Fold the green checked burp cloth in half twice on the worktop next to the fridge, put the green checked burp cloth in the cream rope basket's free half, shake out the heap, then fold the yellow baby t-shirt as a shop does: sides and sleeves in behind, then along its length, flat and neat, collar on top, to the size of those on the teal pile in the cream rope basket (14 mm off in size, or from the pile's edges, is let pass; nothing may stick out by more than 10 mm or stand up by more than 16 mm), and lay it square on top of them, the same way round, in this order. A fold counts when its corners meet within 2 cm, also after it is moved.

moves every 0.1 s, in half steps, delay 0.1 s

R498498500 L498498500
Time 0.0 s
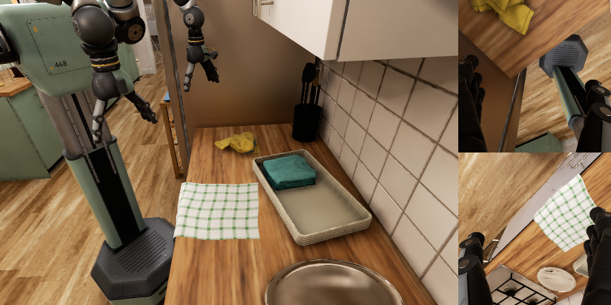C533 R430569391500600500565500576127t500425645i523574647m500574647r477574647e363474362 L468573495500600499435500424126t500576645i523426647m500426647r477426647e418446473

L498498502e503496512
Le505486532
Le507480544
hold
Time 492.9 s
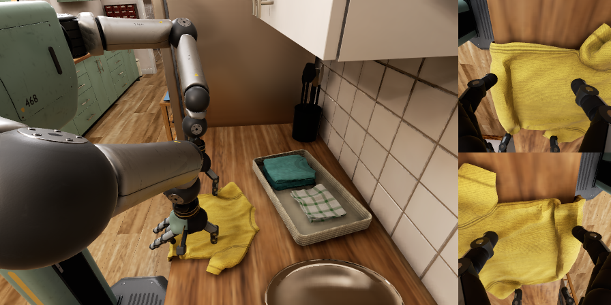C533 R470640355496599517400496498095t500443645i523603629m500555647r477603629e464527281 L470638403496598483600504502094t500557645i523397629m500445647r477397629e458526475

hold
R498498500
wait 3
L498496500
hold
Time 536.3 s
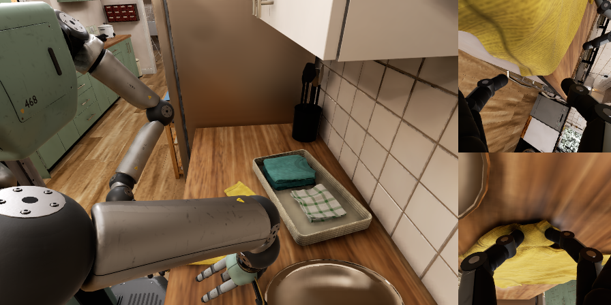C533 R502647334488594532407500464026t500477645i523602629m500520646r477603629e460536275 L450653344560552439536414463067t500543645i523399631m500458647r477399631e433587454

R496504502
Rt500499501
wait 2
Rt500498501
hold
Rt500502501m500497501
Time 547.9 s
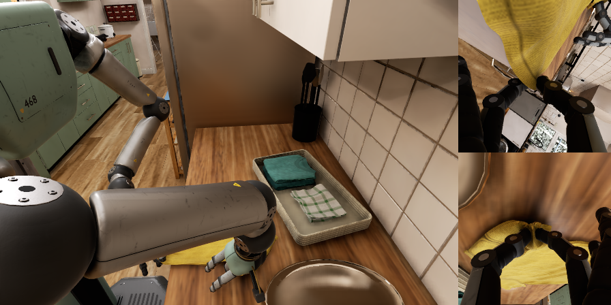C533 R502643336490596527405499468002t500488645i523580644m500507647r477580644e461534275 L448647349559546434549414485000t500510646i523413641m500493648r477413641e426588464

R495484513494504499500i500506497m500491497r500506497 L497490506484486520500
R497484512494504499500 L497490506484486520500
R498484514494504499500 L496490504484486520500
R498484516494504499500i500501499r500501499 L497492506484486520500
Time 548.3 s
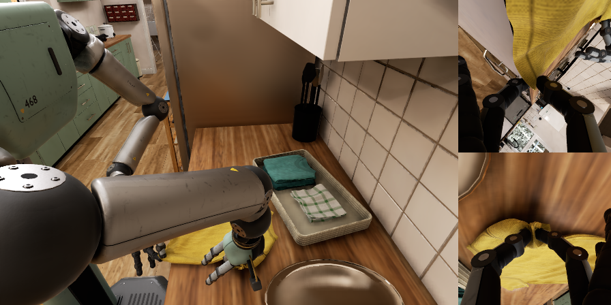C533 R502640338492597523404499471002t500488645i523587641m500507648r477587640e462532277 L448645350559547434562422501000t500510646i523413641m500493648r477413641e425588466

R498486516492506497500 L499492508482484520500
R496486517490508497500 L497492506480482522500
R496486519490508497500 L497492506479480524500
R496488521492510497500r500501500 L497492508480480524500
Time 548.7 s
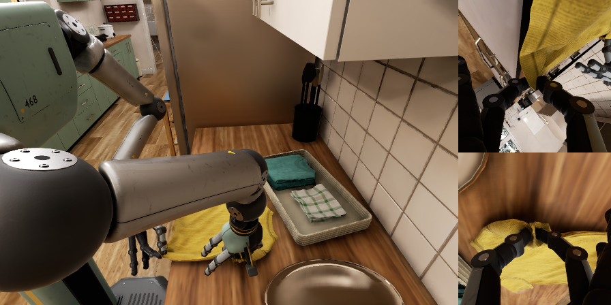C533 R502637342495598517403499476002t500488645i523588640m500507648r477587640e463530279 L448644351560547435573435520000t500510646i523413641m500493648r477413641e422589468

R496488523492510497500 L497492510480482522500
R496488523490510499500 L497492510478482522500
R497488525490510499500 L497494512479480524500e493498511
R497490525490510497500 L497494512480480524500
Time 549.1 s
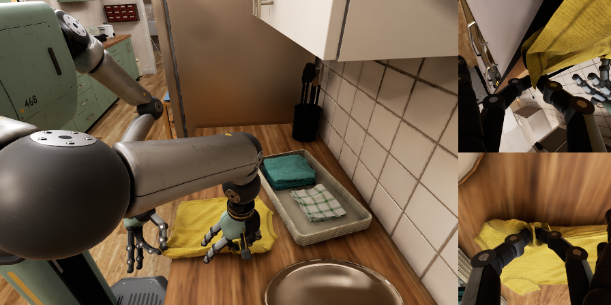C533 R502635346497599510401499483002t500488645i523588640m500507648r477589640e466529284 L448642354561548436579453540000t500510646i523413641m500493648r477413641e418589471

R497490526490508497500 L497494510480482522500
R497490526492508499500 L497494510480482522500
R496492523492508499500 L497494510484486520500
R496494519494506499500 L497496508488488515500
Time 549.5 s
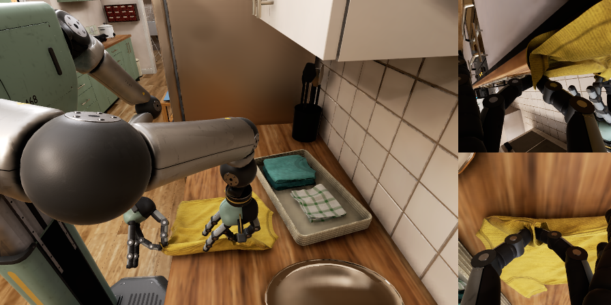C533 R502633352499600504401500489002t500488645i523588640m500507648r477588640e468528292 L448641356561549438579474556000t500510646i523413641m500493648r477413641e416589473

R498496514496504498500 L499496506489490511500
R499496508496504498500 L498498504493494507500
L498498502496496504500
R498498502
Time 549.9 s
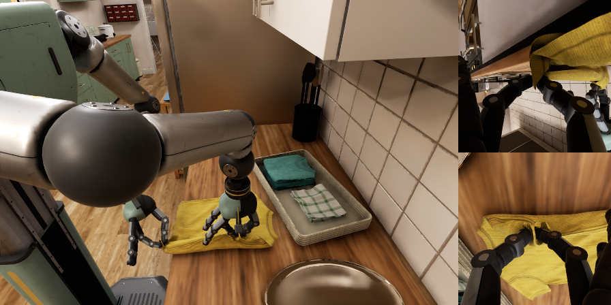C533 R502633355500600500400500492002t500488645i523588640m500507648r477588640e470528296 L448641358561550438577484562000t500510646i523413641m500493648r477413641e414589475

hold
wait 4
R498500498 L498500498
hold
R498498498
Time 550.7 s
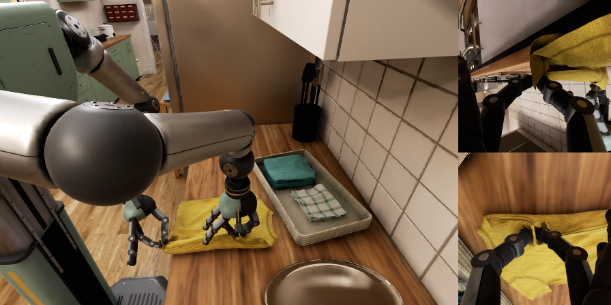C533 R502633355500600500400500493002t500488645i523588640m500507648r477588640e470528297 L448641358561550438576485563000t500510646i523413641m500493648r477413641e414589475

hold
hold
R496498500500502500500 L498498500498498502500
R496498504498502500500 L498498500496496504500
R499500506496502500500 L496498502493494507500
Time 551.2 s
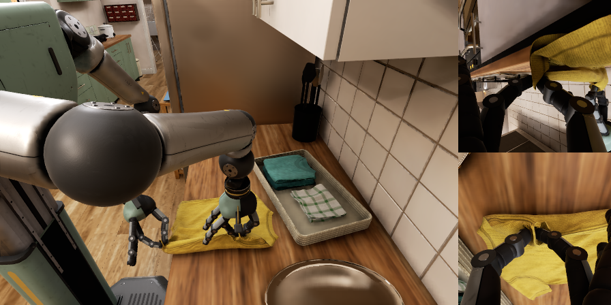C533 R502633355500600500400500494002t500488645i523588640m500507648r477588640e470528297 L448641357561550438576486564000t500510646i523413641m500493648r477413641e414589475

R499500510494504499500 L497500506489492509500
R498500514492506499500 L497500508485488514500
R498498516490506499500 L499500508484486516500
R496500519490506501500e507492549 L499498506482484518500
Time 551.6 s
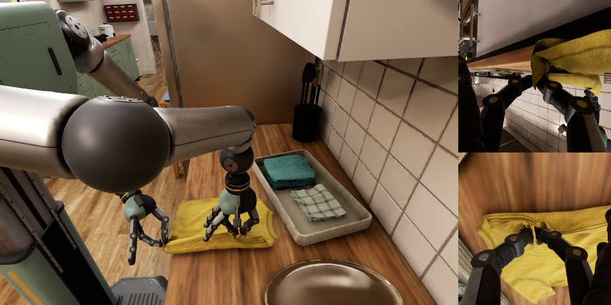C533 R502633357500600495400500497002t500488645i523588640m500507648r477588640e471528301 L448641359561550438572499570000t500510646i523413641m500493648r477413641e412589476

R498502518490508501500e508492555 L497498508482484518500
R498502518488508499500e504494556 L497500508482482518500
R498502516488506499500e502496554 L497500508482482518500
R498502514490506499500e502494552 L497500506480484520500
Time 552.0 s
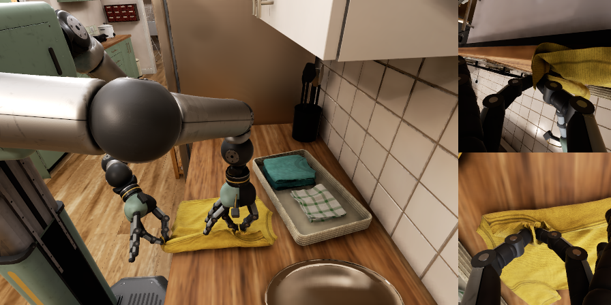C533 R502634361500599487400500502002t500488645i523588640m500507648r477588640e472527312 L448641361562550439561518577000t500510646i523413641m500493648r477413641e409590478

R498502514490508499500e500496552 L497500506480484520500
R498502516490508499500e498500555 L499500508480482518500
R498504516490506501500e496502559 L497500508480482518500
R498506514488506501500e490502559 L497502508480482516500
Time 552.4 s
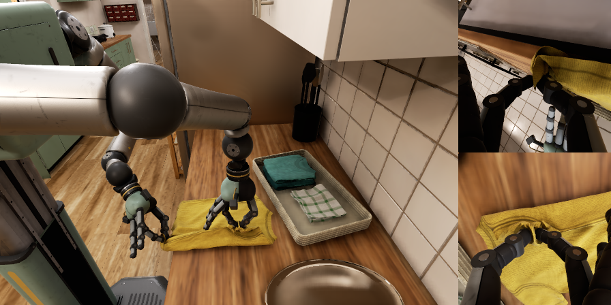C533 R502634365499598479400500507002t500488645i523588640m500507648r477588640e472526323 L448642363563550440547538580000t500510646i523413641m500493648r477413641e406590479

R497506512488506499500e490506559 L499502506480482516500
R497508512488506499500e486510558 L499502506480482516500
R497508512490506501500e486512560 L497504506480482518500
R498510514490506501500 L497504506478482518500
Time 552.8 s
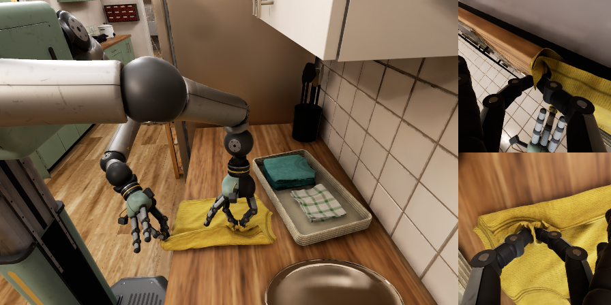C533 R502636368497596471401500512002t500488645i523588640m500507648r477588640e470527335 L447642364564548441530555578000t500510646i523413641m500493648r477413641e403590480

R499510512490506499500 L499502506478482517500
R497512510490506499500 L497504506480484516500
R497510510490506499500 L499504506481486514500
R497510508492504499500 L498504504485488512500
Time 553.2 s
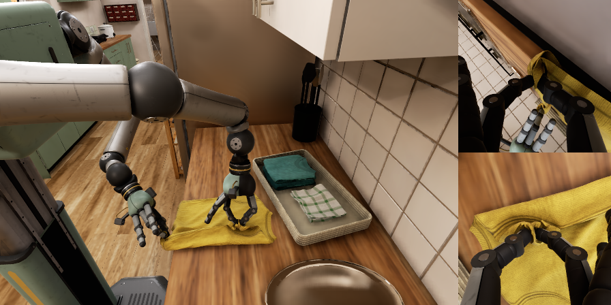C533 R502639371495593464401501516002t500488645i523588640m500507648r477588640e466531347 L448643366566547441512570570000t500510646i523413641m500493648r477413641e400590481

R499506506494504501500 L496504502489490509500
R498504500 L498502500493492507500
R496502500498502498500 L498500500494494505500
hold
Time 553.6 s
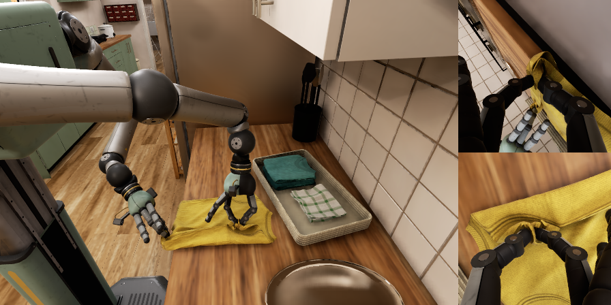C533 R502640372494592460402501519002t500488645i523588640m500507648r477588640e462536356 L448644367567547442503576565000t500510646i523413641m500493648r477413641e398591481

R498498498
hold
hold
hold
hold
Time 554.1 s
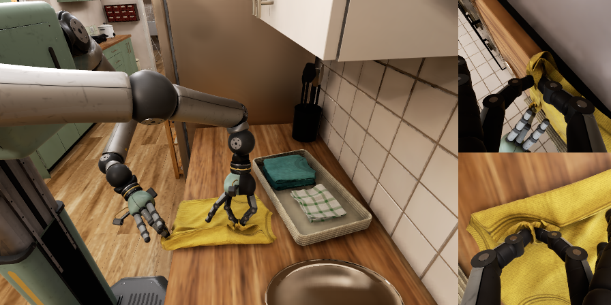C533 R502640372494591460402502519002t500488645i523588640m500507648r477588640e461537357 L447644367567547442502577564000t500510646i523413641m500493648r477413641e397591481

R495498494 L500498496
hold
hold
hold
Rt500503499i500502499m500494497r500501499
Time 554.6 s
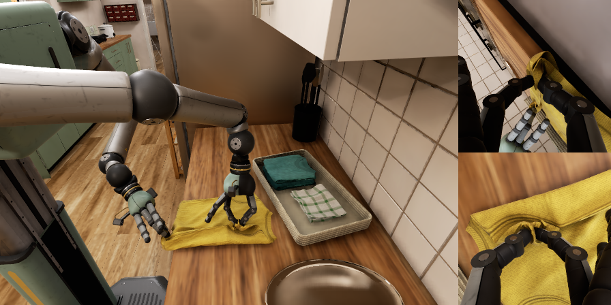C533 R502640372494591460402502519002t500488645i523588640m500507648r477588640e461537356 L448644367567547442502577564000t500510646i523413641m500493648r477413641e397591481

Rt500495500i500507495m500505499r500507495
Rt500486500i500513491m500517499r500512491
Rt500483500i500513490m500521499r500512491
Rr500509493
hold
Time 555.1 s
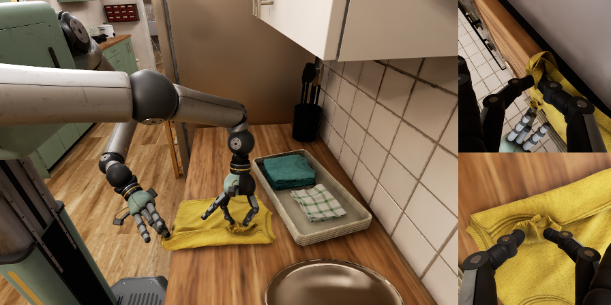C533 R502640372494591460402502519029t500476645i523601631m500522647r477600632e461537356 L448644367567547442502577564000t500510646i523413641m500493648r477413641e397591481

hold
Ri500502498
hold
L498500498
hold
Ri500503498 L498502498
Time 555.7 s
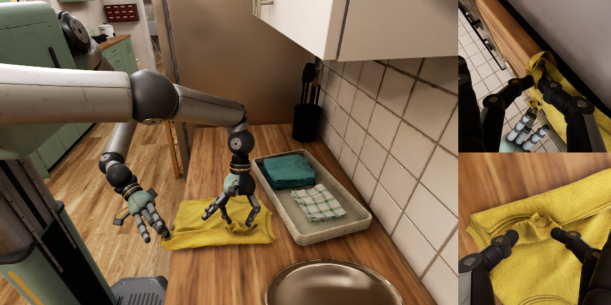C533 R502640372494591460402502519041t500470645i523598633m500528646r477603629e461537356 L448644367567547442502577564000t500510646i523413641m500493648r477413641e397591481

hold
R498496496i500504496
L498500498
hold
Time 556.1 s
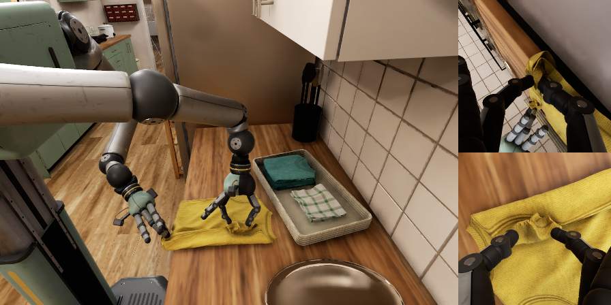C533 R502640372494591460402502519041t500470645i523601631m500528646r477603629e461537356 L448645367567547442502577564000t500510646i523413641m500493648r477413641e397591481

R496498496 L498502498
R495496494
R497496494504498502500
R497494494510496501500 L498500498
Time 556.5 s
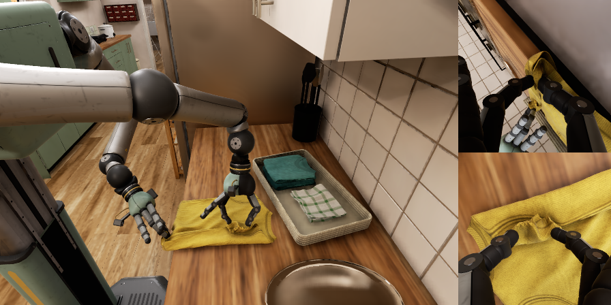C533 R502640372494591460402502519041t500470645i523602629m500528646r477603629e462536355 L448645367567547442502577564000t500510646i523413641m500493648r477413641e397591481

R495492494512496499500 L498502496
R497488492514496498500 L498502496
R495486494514496500500
R498482496514496500500 L498500500
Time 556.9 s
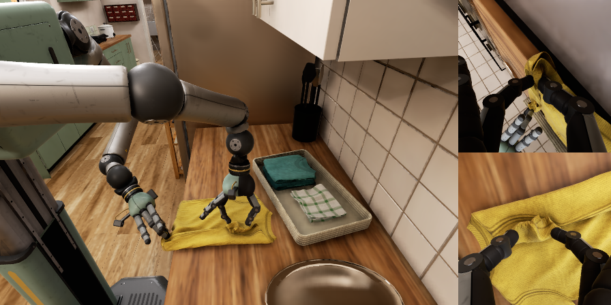C533 R502639371496595469401501516041t500470645i523602629m500528646r477603629e467531345 L448645367567547442502577564000t500510646i523413641m500493648r477413641e397591481

R496484496514496500500 L498502500
R496484496514498498500 Le510498501
R495484494512498499500
R497486494510498501500 L498500498
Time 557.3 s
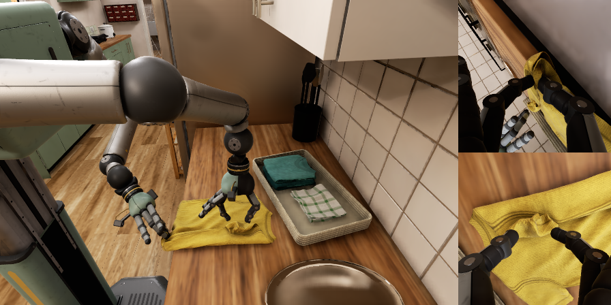C533 R501635371497598478401500514041t500470645i523602629m500528646r477603629e471527334 L448646367567547442502577564000t500510646i523413641m500493648r477413641e398591481

R498490496508498501500
R498492498 L498500498
R498494498502498500500
hold
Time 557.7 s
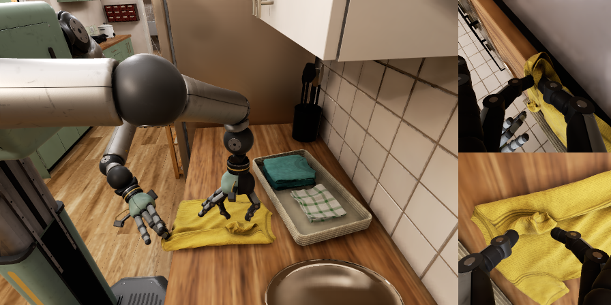C533 R501634371497598483401499512041t500470645i523602629m500528646r477603629e472525329 L448646367567547442502577564000t500510646i523413641m500493648r477413641e398591481

hold
hold
hold
R498500498
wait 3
R498498498502504500500t500504500m500497500
R500498496502508500500t500506500m500495500
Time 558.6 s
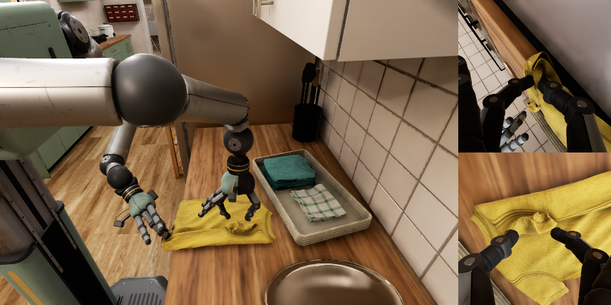C533 R501634371497598483401499512041t500470645i523602629m500528646r477603629e472525328 L448646367567547442502577564000t500510646i523413641m500493648r477413641e398591481

R499498492502512500500
R499498490504516498500t500506500m500496500
R501498490506522497500t500506500m500496500
R501498488506528499500t500506500m500496500
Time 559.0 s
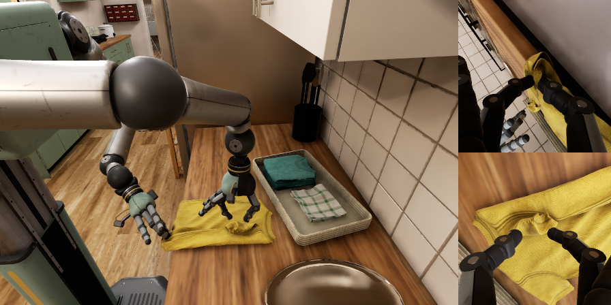C533 R502634370496599485402499520031t500476645i523602629m500524646r477603629e472525325 L448646367567547442502577564000t500510646i523413641m500493648r477413641e398591481

R500498486506532499500t500506500m500496500
R500498486506532499500t500506500m500496500
R500500486508532499500t500505500m500496500
R501500488508532497500t500505500m500496500
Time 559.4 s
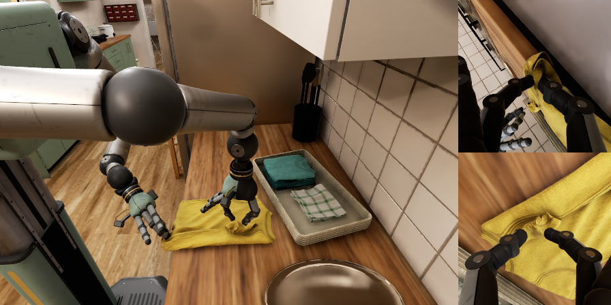C533 R502634367494599490409499542020t500482645i523602629m500519646r477603629e472527319 L448646367567547442502577564000t500510646i523413641m500493648r477413641e398591481

R501500488506532497500t500505500m500496500
R501498488506532499500t500505500m500496500
R501498488508532499500t500505500m500496500
R501500490508532499500t500505500m500496500
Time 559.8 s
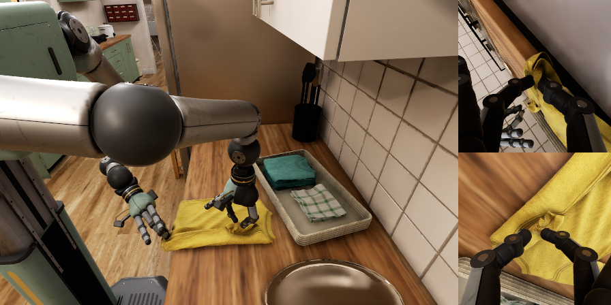C533 R503634365494600497422497563010t500488645i523602629m500515646r477603629e472529312 L448646367567547442502577564000t500510646i523413641m500493648r477413641e398591481

R499502492506532499500t500505500m500496500
R499500492506532497500t500504500m500495500
R501500492508532497500m500495500e495506468
R499500492508532499500m500495500
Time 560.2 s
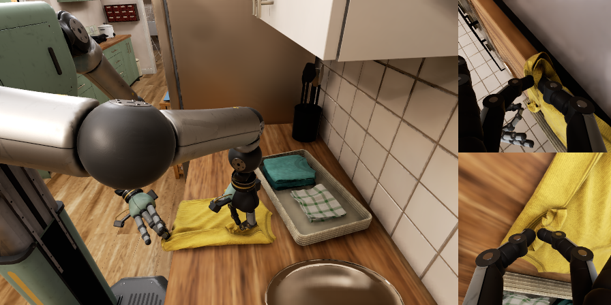C533 R503634363495600503439495579000t500493645i523602629m500510646r477603629e471531305 L448646367567547442502577564000t500510646i523413641m500493648r477413641e398591481

R499500492506532499500m500497500
R501502494506532497500t500505498i500499501m500494497r500499501
R500502496508532499500t500505498i500496503m500494497r500497503
R499502494506530499500i500495504r500495504
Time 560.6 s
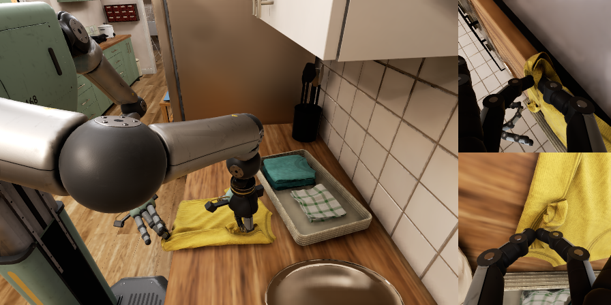C533 R504635362498600509461491591000t500493646i523602629m500508647r477603629e469533298 L448646367567547442502577564000t500510646i523413641m500493648r477413641e398591481

R500504496504524500500i500495504m500495498r500495504
R500508498504520502500r500496503
R502514498504518504500i500496503r500495504
R502518498502518502500t500503498i500496503r500495504
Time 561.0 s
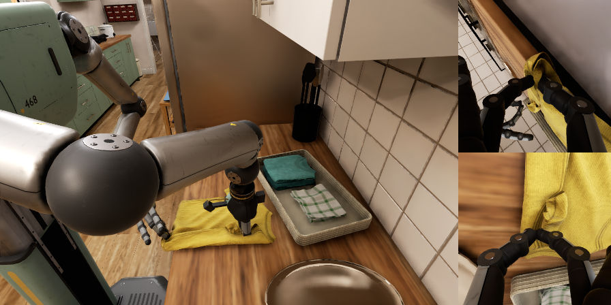C533 R504636361500599513479487597000t500494645i523597633m500508647r477597634e468536294 L448646367567547442502577564000t500510646i523413641m500493648r477413641e398591481

R500520498502518502500i500496503
R500520498502516502500i500497503m500496498r500498501
R500518498502514502500i500497502
R500512500502510502500
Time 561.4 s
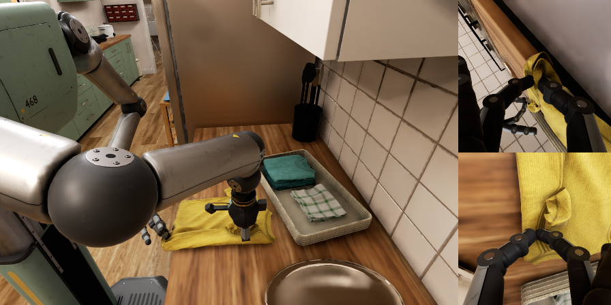C533 R505641361500599515492485599000t500494645i523593636m500508647r477593637e467540294 L448646367567547442502577564000t500510646i523413641m500493648r477413641e398591481

R498508498500506500500i500498501r500499501
R498504500500504500500
Rt500505498i500501500m500494497r500499501
Rt500508497i500498501m500489495r500498501
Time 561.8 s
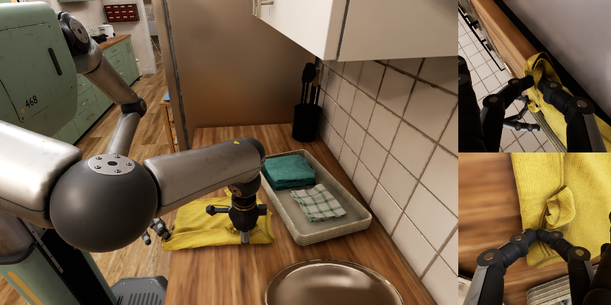C533 R505643361500599515498485599000t500494645i523591638m500508646r477592638e467542294 L448646367567547442502577564000t500510646i523413641m500493648r477413641e398591481

Rt500509496i500493504m500487494r500497502
R498498498t500509496r500495503
Rt500509496i500493504r500493504
R496504502504500500500i500494503
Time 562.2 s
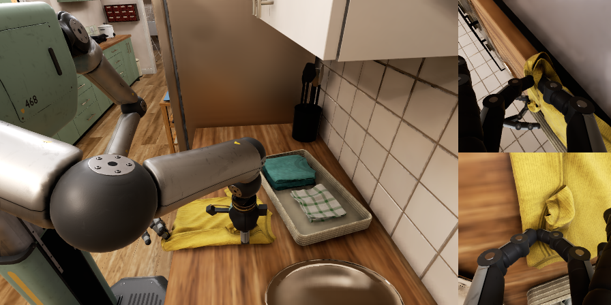C533 R505643361500599515498485599000t500495645i523585641m500508646r477588640e467542294 L448646367567547442502577564000t500510646i523413641m500493648r477413641e398591481

R494508505508500501500i500494503r500495503
R494512503510500501500i500495502r500495502
R496510500510500499500r500496502
R496508500506500499500i500498501
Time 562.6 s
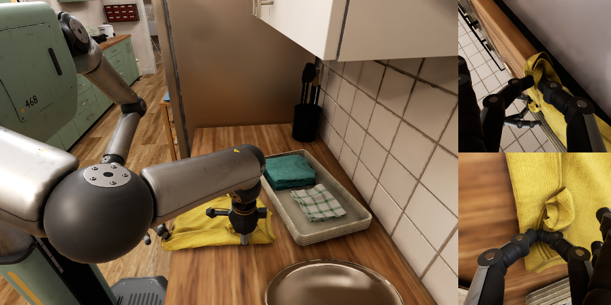C533 R505645361500598520498480598000t500495644i523580644m500508646r477582643e465544292 L448646367567547442502577564000t500510646i523413641m500493648r477413641e398591481

Rr500497501
R498502500
hold
R498502500
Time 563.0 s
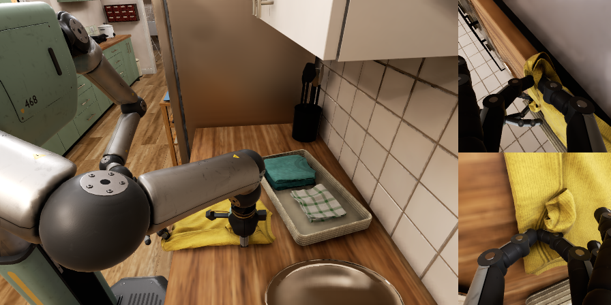C533 R504647362500597523498477597000t500495644i523578645m500508646r477577645e465545291 L448646367567547442502577564000t500510646i523413641m500493648r477413641e398591481

R498500500r500501500
R498494500t500505498i500506497m500491496r500507497
R498490502t500499500i500514492m500496499r500514492
R498492504t500492500i500521487m500503500r500521487
R499494506498500500500t500496500i500515491m500500501r500519487
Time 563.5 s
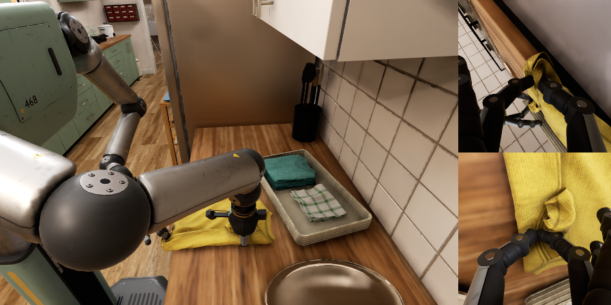C533 R505646362500597523498477597000t500494645i523583643m500508646r477583643e465544291 L448646367567547442502577564000t500510646i523413641m500493648r477413641e398591481

R499496506t500494500i500510493m500504500
R497496506498500500500t500497500i500507494m500501500
R497498506498500500500t500495500i500505496m500505500r500502498
R497498506498500498500t500498500m500501500
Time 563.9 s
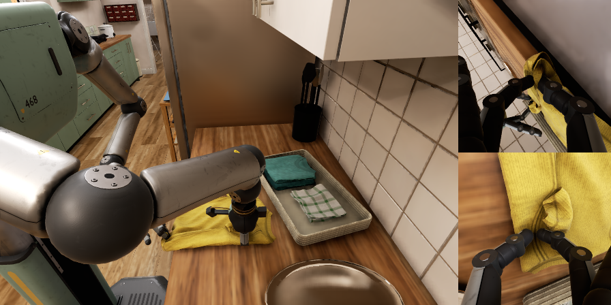C533 R505645363499598521499479598004t500489645i523599632m500510647r477601631e465544293 L448646367567547442502577564000t500510646i523413641m500493648r477413641e398591481

R498498504496500498500t500496500m500504500r500503498
R498496504t500498500m500501500r500503497
R499496506498500500500t500495500m500505500r500502498
R497498506498500500500t500498500m500502500
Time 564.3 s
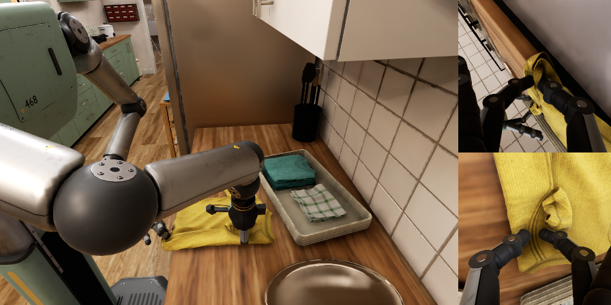C533 R505645364500598519498481598011t500485645i523603629m500513647r477602630e466544295 L448646367567547442502577564000t500510646i523413641m500493648r477413641e398591481

R497498506498500500500t500496500m500505500
R496498504498500500500t500499500m500501500
R498498504498500500500t500495500m500504500
R498498504498500500500t500498500m500501500
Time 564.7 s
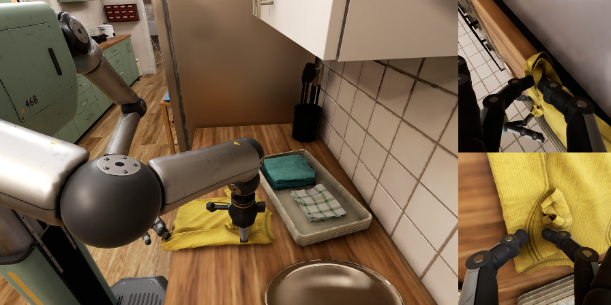C533 R504645366500598518498482598018t500482645i523603629m500517647r477603629e467544297 L448646367567547442502577564000t500510646i523413641m500493648r477413641e398591481

R497498506498500498500t500495500m500505500
R497498506498500498500t500493500m500507500
R496498504498500500500t500490500m500510500
R498498500t500490500m500510500
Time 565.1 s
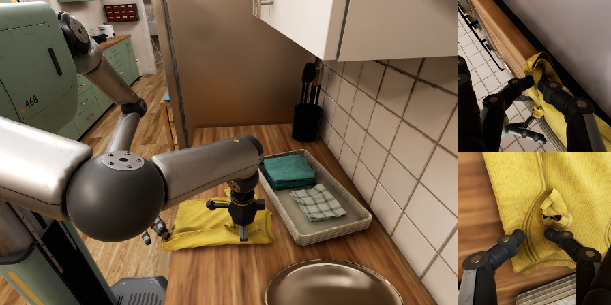C533 R504645367500599516498484599026t500478645i523603629m500521647r477603629e467544299 L448646367567547442502577564000t500510646i523413641m500493648r477413641e398591481

hold
hold
hold
hold
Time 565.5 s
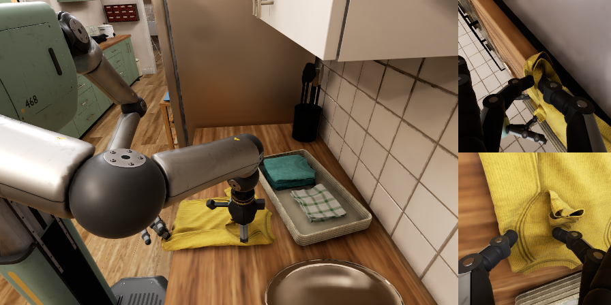C533 R504645367500599516498484599044t500469645i523603629m500530647r477603629e467544299 L448646367567547442502577564000t500510646i523413641m500493648r477413641e398591481

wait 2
R498500500
R498504500
R498506498
R498504498
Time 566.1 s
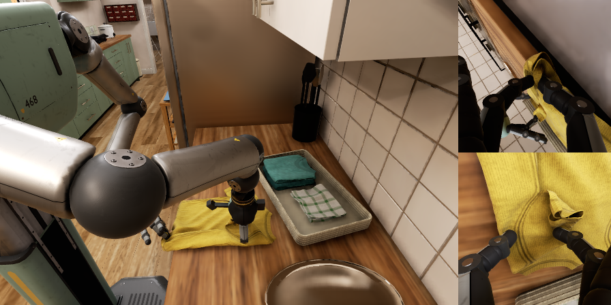C533 R505645367500599516498484599045t500468645i523603629m500531647r477603629e467544300 L448646367567547442502577564000t500510646i523413641m500493648r477413641e398591481

R498504500
R498502500
R496500500t500496500m500502500
R496500502500500500500
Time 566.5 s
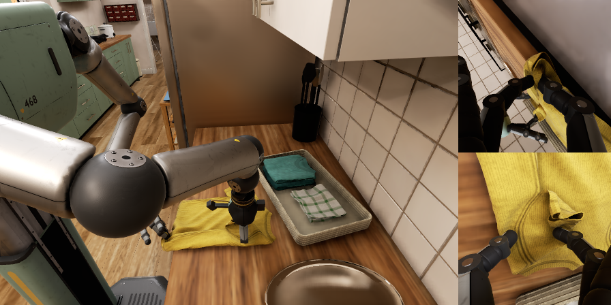C533 R505646367500599515498485599045t500469645i523603629m500531647r477603629e467544300 L447646367567547442502577564000t500510646i523413641m500493648r477413641e398591481

R496500504498500500500t500494501m500502500
R497500506t500493501m500503500
R497500506498500500500t500493501
R496500504496500500500t500491500m500505500
